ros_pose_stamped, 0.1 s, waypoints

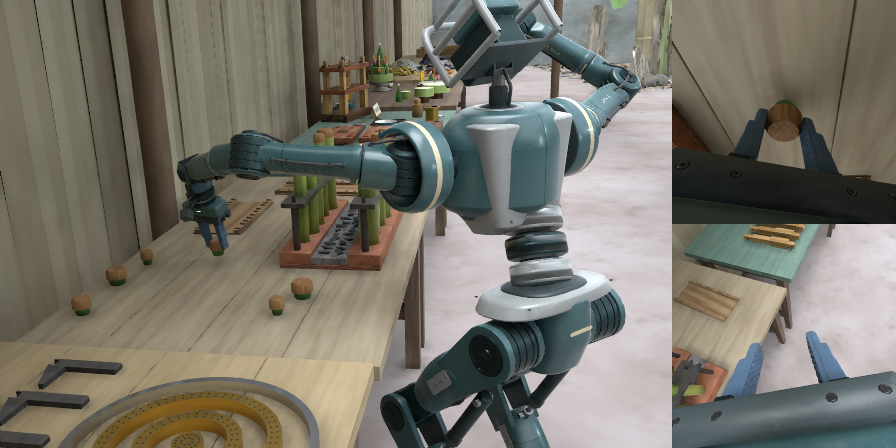R 483 -427 1138, 70 -20 -68, -21 -98 6, 50. L 564 433 794, 11 -23 -97, 90 43 0, 38. Base. Camera -1023 1050 1350, 81 -50 -30, -53 -84 -5
right_pose: {position: {x: 0.4834, y: -0.4268, z: 1.1384}, orientation: {x: 0.913, y: -0.086, z: 0.392, w: 0.071}}
right_gripper: {position: 0.0505}
left_pose: {position: {x: 0.5644, y: 0.4333, z: 0.7935}, orientation: {x: 0.527, y: 0.840, z: -0.070, w: 0.110}}
left_gripper: {position: 0.0382}
base: {forward: 0.0000, left: 0.0000, turn_left: 0.000}

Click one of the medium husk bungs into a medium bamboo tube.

right_pose: {position: {x: 0.4833, y: -0.4269, z: 1.1377}, orientation: {x: 0.913, y: -0.086, z: 0.392, w: 0.071}}
left_pose: {position: {x: 0.5624, y: 0.4136, z: 0.8414}, orientation: {x: 0.527, y: 0.840, z: -0.068, w: 0.113}}
left_gripper: {position: 0.0000}
base: {forward: -0.0001, left: 0.0001, turn_left: -0.001}
